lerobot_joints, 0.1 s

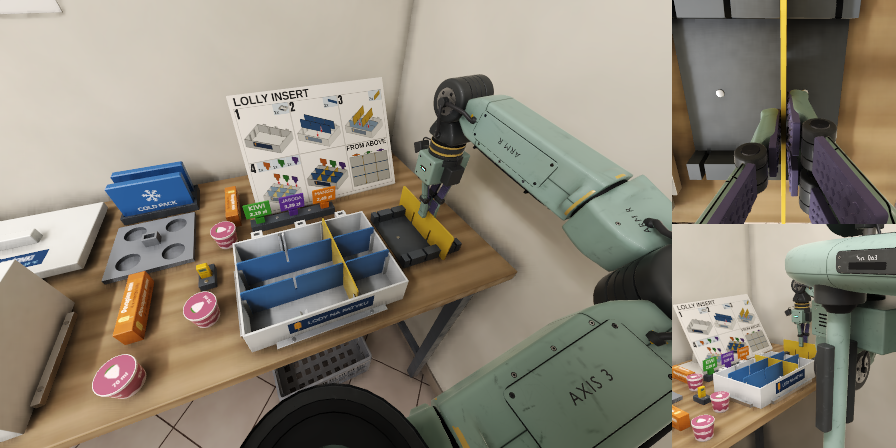R joints 74 104 -79 94 -75 99 3, 694 -220 77, 0 0 -100, 33 -94 0, 3. Torso joints 592. Base. Head -1 44. Camera 238 -1 475, 72 -1 -69, -2 -100 0
{"j1.pos": 74.2, "j2.pos": 104.2, "j3.pos": -79.2, "j4.pos": 94.1, "j5.pos": -74.7, "j6.pos": 99.2, "j7.pos": 3.4, "grip.pos": 2, "t1.pos": 591.7, "forward.pos": 0.0, "left.pos": 0.0, "turn_left.pos": 0.0, "pan.pos": -0.9, "tilt.pos": 44.0}

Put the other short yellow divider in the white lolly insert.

{"j1.pos": 74.1, "j2.pos": 104.5, "j3.pos": -79.0, "j4.pos": 93.8, "j5.pos": -74.4, "j6.pos": 99.5, "j7.pos": 3.3, "grip.pos": 0, "t1.pos": 591.6, "forward.pos": 0.0, "left.pos": 0.0, "turn_left.pos": 0.0, "pan.pos": -1.0, "tilt.pos": 43.9}
